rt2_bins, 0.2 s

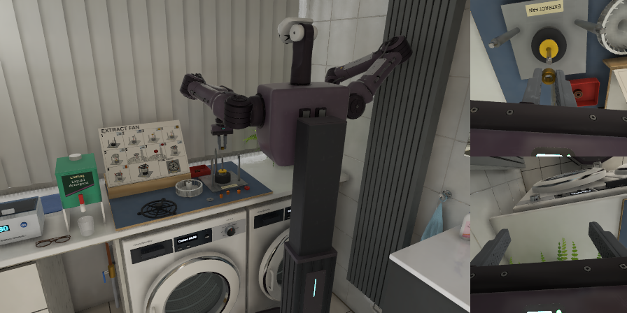R 366 -342 315, 0 0 -100, -9 100 0, 110. L 568 163 220, 0 0 -100, 3 100 0, 18. Base. Camera -956 533 739, 90 -26 -34, -28 -96 0

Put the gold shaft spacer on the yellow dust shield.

0 128 128 128 128 128 128 0 128 129 119 128 128 128 255 128 128 128
